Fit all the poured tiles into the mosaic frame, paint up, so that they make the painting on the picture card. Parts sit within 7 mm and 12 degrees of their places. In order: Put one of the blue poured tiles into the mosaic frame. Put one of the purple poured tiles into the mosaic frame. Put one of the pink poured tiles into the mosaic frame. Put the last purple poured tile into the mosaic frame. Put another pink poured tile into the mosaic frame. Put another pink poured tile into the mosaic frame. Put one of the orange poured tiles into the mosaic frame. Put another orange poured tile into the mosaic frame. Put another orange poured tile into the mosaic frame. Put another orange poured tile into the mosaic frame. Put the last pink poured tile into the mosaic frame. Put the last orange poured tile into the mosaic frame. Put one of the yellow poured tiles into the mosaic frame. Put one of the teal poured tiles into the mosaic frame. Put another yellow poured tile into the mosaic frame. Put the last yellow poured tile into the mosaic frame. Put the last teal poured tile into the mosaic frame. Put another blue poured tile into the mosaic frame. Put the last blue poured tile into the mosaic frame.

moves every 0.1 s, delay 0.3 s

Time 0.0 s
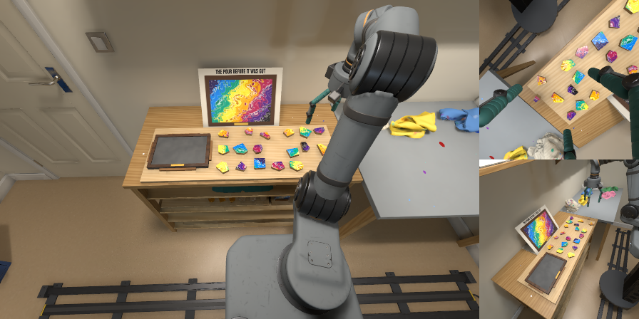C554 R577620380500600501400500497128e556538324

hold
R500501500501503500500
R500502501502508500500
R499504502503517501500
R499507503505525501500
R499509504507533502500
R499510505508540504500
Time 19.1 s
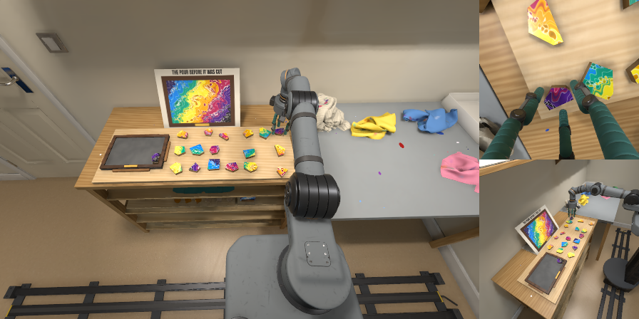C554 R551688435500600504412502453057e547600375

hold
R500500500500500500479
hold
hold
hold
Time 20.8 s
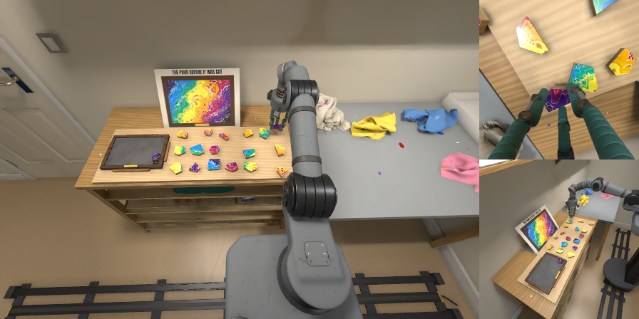C554 R541677432500600504403501476042e538584372

R442499475499547501500
R442500476499547501500
R443501476499545500500
R449503478498540500500
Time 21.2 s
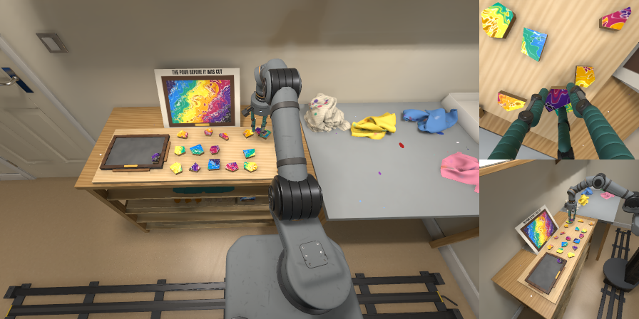C554 R517676421500600502409499541042e520575366

R456505482499534500500
R470507488500525500500
R481508492500515500500
R492506496500508501500
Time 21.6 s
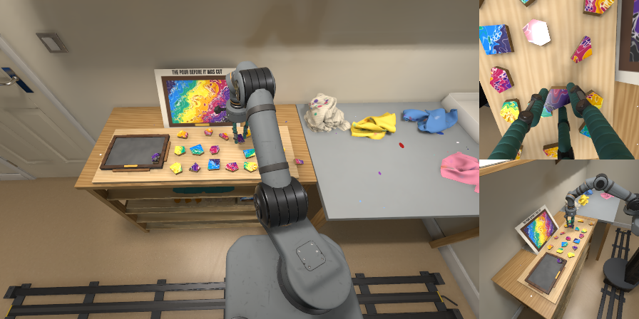C554 R491677410500600500457500590042e504574360

hold
R500499500
hold
hold
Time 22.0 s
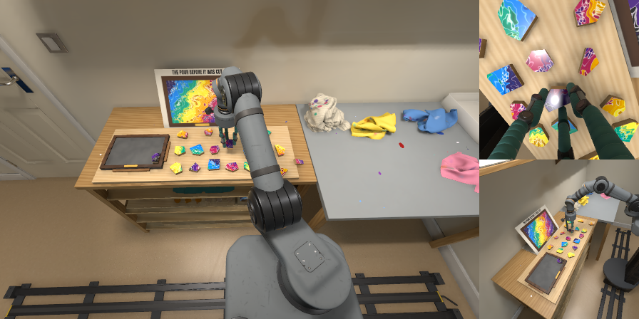C554 R486680408500600500472500596042e501575359

hold
B500503500
B500510500
B500521500
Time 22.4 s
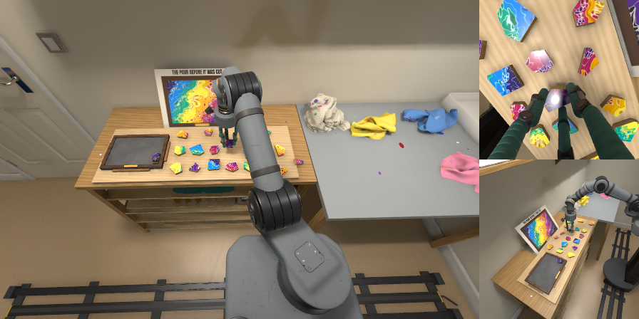C554 R486679408500600500471500596042e501575359

R498501500500500499500 B500531500
B500541501
B500549501
B500555501
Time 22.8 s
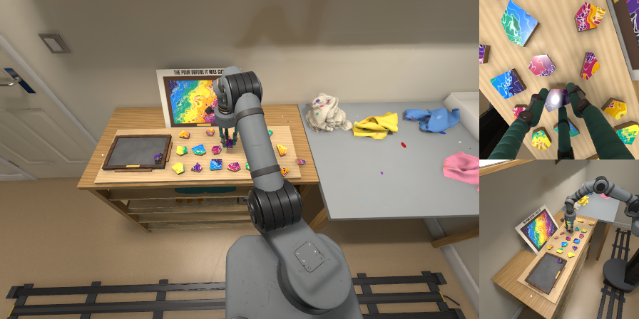C554 R485679408499600500471500596042e500575359

B500560501
B500564501
B501566500
B501565500
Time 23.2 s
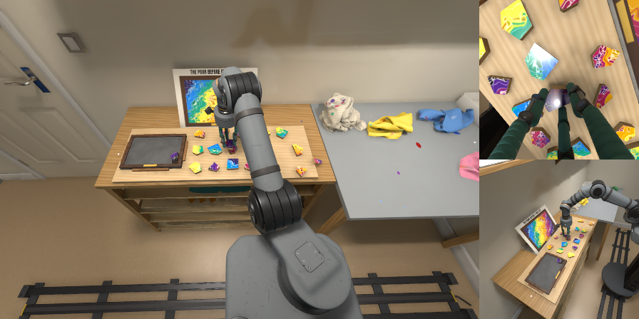C554 R485680408500600500471500596042e500575359

B500563501
B500559501
B500553501
B500546501
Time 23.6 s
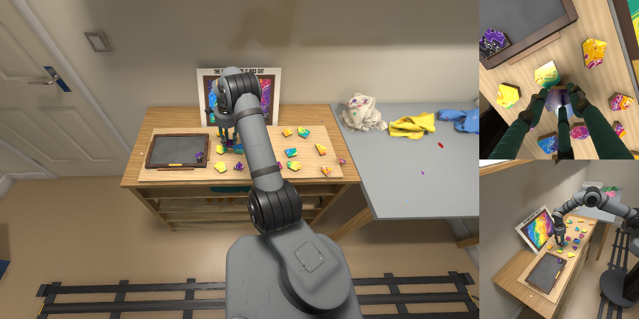C554 R486680408500600500471500596042e497576359

B501538501
B501529500
B500519500
B500509500
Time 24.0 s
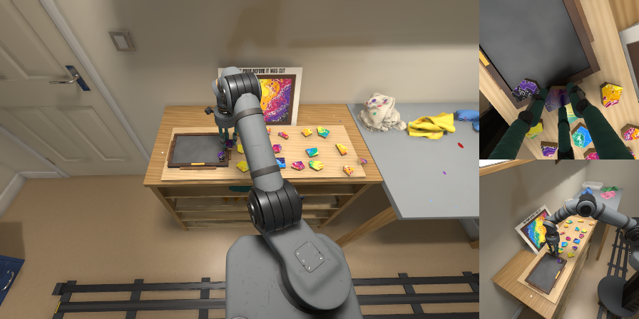C554 R486680408500600500471500596042e501575359

hold
hold
hold
hold
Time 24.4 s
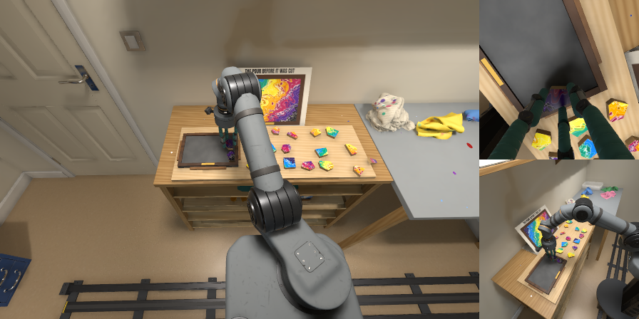C554 R486680408500600500471500596042e501575359

hold
hold
hold
R501500500500500499500
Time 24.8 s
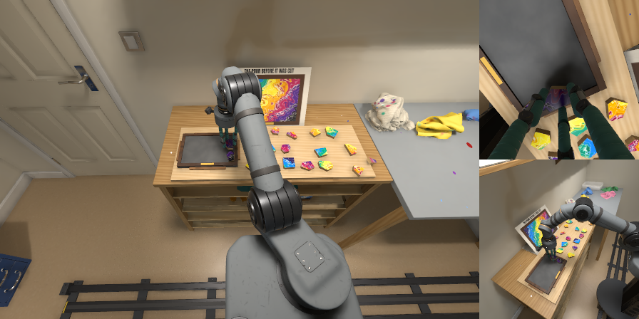C554 R486680408500600500471500596042e500575359

R503502501500500497500
R503504501499500496500
R502505501
R501505501
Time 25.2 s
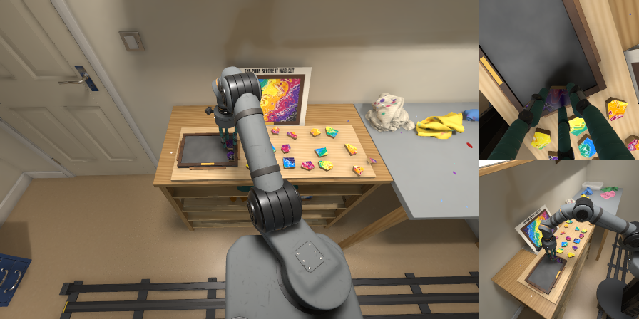C554 R486680408503600500471501596042e500576359

R500505501
R500505500
R500506500
R500506499
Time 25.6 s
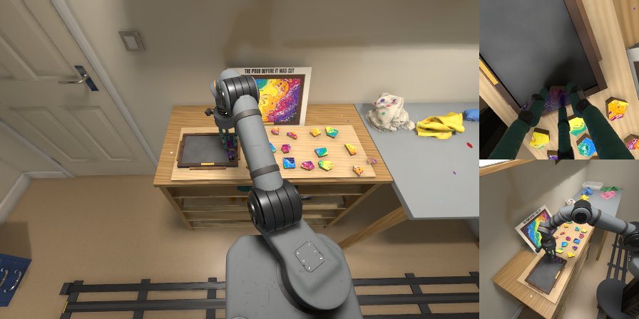C554 R487682408504600499471502596042e499579360

R501504499
R501503499
hold
R500501500
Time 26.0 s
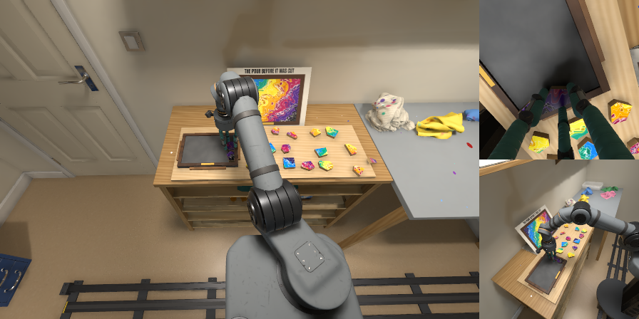C554 R487685408504600499472502596042e499580361

hold
hold
R500500500500500500510
R500500500500500500506
hold
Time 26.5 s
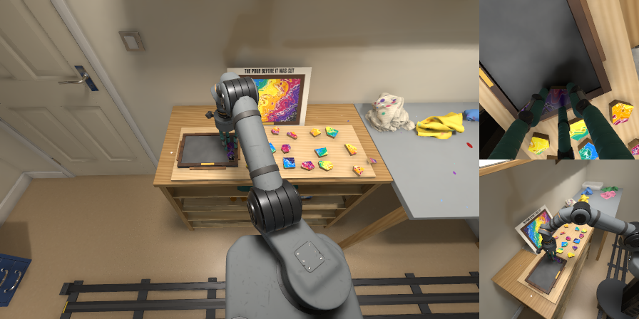C554 R487685408504600499472502596042e499580361

hold
R500499500
R500493500
R501486500
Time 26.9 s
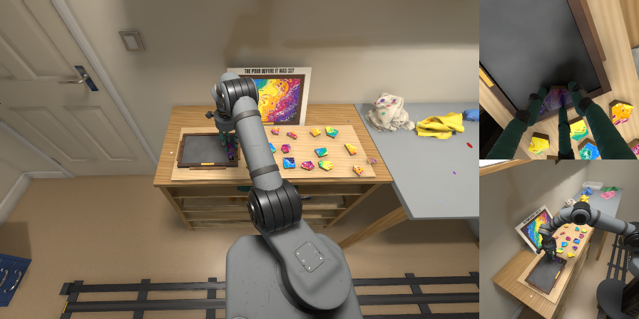C554 R487685408504600499472502596048e499580361

R505484499500498501500
R511487498500496502500
R521489497500493503500
R530491495499490504500
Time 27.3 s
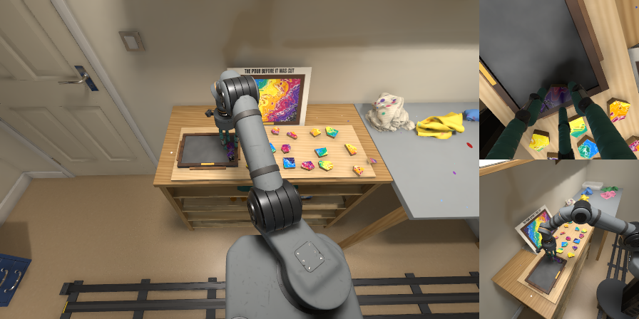C554 R487681408504600500471501596048e500576360

R538495493499487505500
R544499493500485506500
R546500492500484506500
R546500492500484506500
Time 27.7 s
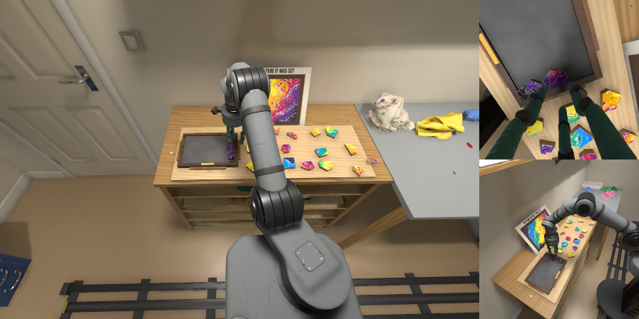C554 R500676406498600500456499590048e511569359

R546500492501484506500
R546500492501484506500
R546500492502484506500
R546500492502484506500
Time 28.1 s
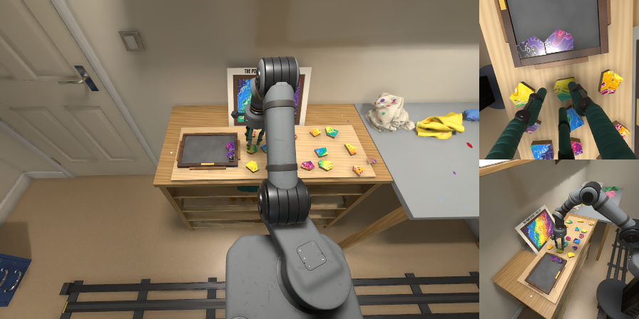C554 R521677403489599500436493577048e528564359

R546500492502484506500
R546500493502484507500
R546500493503485507500
R546501493504485506500
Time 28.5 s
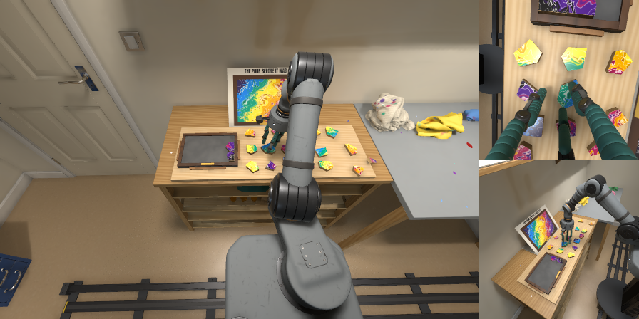C554 R542676399480598500420484558048e547562359

R546501492504484506500
R546500492505484506500
R546500492505485506500
R546500493505485506500
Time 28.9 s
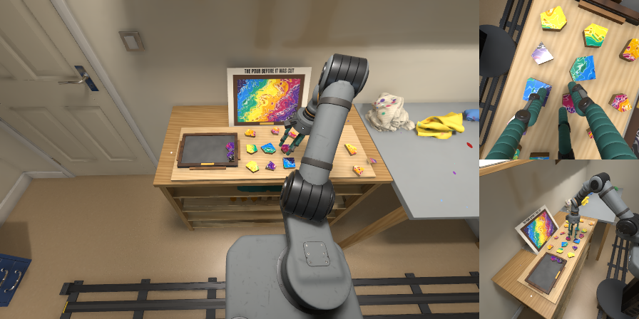C554 R560677397472596499412475540048e566565358

R546501493506485506500
R546501493506486506500
R546501492506486506500
R546501492507486506500
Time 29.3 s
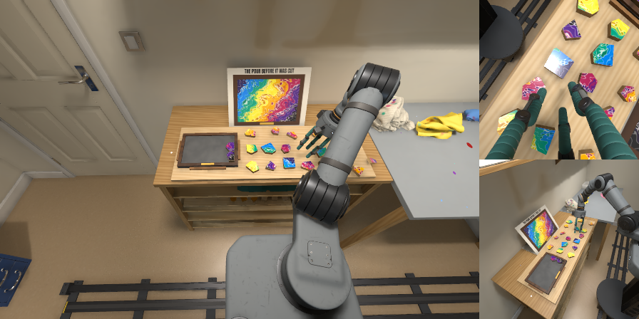C554 R580677393464593499408464516048e585571355

R541503494507487506500
R535505495506490505500
R525507497504493503500
R515508498503495501500
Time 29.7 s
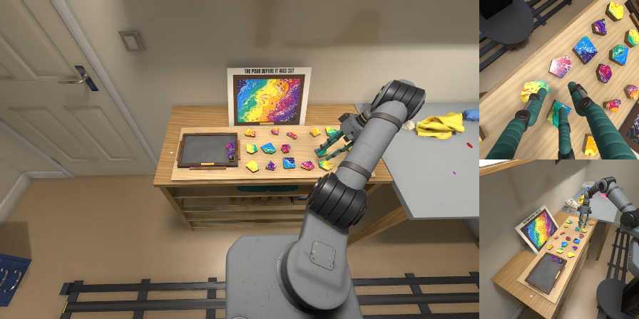C554 R601677390455589499411455492048e603583351

R507506499
hold
R500500501500500500500
hold
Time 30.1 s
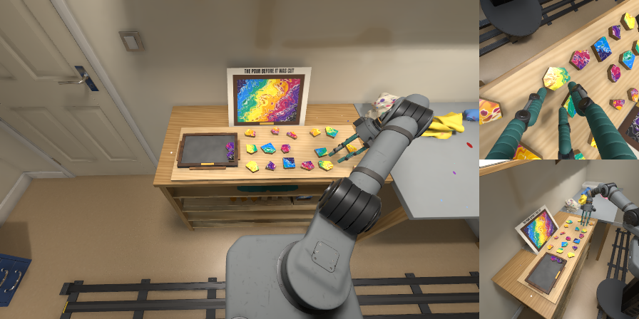C554 R611680388452588499414453480048e610591349

R500501500
hold
hold
B500497500
